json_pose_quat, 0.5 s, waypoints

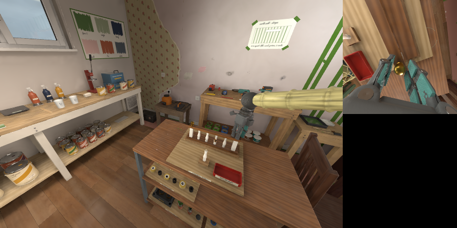R 814 -187 951, 0 1 -100, 67 -74 0, 36. Camera 137 29 1406, 83 28 -47, 32 -95 0
{"arm": {"position": [0.814, -0.187, 0.951], "rotation": [0.003, -0.933, -0.359, -0.002], "gripper": 0.036}}

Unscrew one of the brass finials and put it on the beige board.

{"arm": {"position": [0.813, -0.186, 0.952], "rotation": [0.004, -0.985, 0.171, 0.002]}}
